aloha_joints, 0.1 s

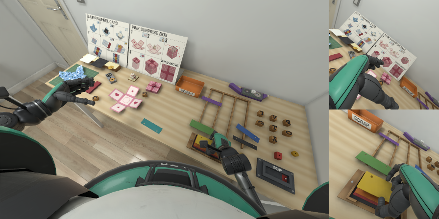R joints -40 15 -9 132 -13 -53 47, 280 -184 36, 7 19 -98, 94 -35 0, 27, tips 16 18 107, 16 76 108, 6 45 63, -10 43 56, -22 42 51. L joints -32 14 43 130 91 -57 21, 349 321 285, 43 -84 -34, -90 -44 -4, 96, tips 15 12 123, 21 -106 124, 4 -106 125, -13 -107 122, -28 -104 102. Torso joints 372. Base. Camera 80 8 617, 55 7 -84, 12 -99 0
[-0.557, 0.236, 0.750, 2.274, 1.583, -0.989, 0.361, 1.00, 0.015, 0.012, 0.123, 0.021, -0.106, 0.124, 0.004, -0.106, 0.125, -0.013, -0.107, 0.122, -0.028, -0.104, 0.102, -0.706, 0.260, -0.166, 2.297, -0.219, -0.919, 0.827, 0.28, 0.016, 0.018, 0.107, 0.016, 0.076, 0.108, 0.006, 0.045, 0.063, -0.010, 0.043, 0.056, -0.022, 0.042, 0.051, 0.372, 0.000, 0.000, 0.000]

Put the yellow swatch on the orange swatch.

[-0.558, 0.236, 0.750, 2.275, 1.583, -0.989, 0.361, 1.00, 0.015, 0.012, 0.123, 0.021, -0.106, 0.124, 0.004, -0.106, 0.125, -0.013, -0.107, 0.122, -0.028, -0.104, 0.102, -0.707, 0.259, -0.166, 2.289, -0.221, -0.910, 0.828, 0.13, 0.016, 0.025, 0.105, 0.017, 0.069, 0.106, 0.006, 0.045, 0.063, -0.010, 0.043, 0.055, -0.022, 0.042, 0.051, 0.372, 0.000, 0.000, 0.000]
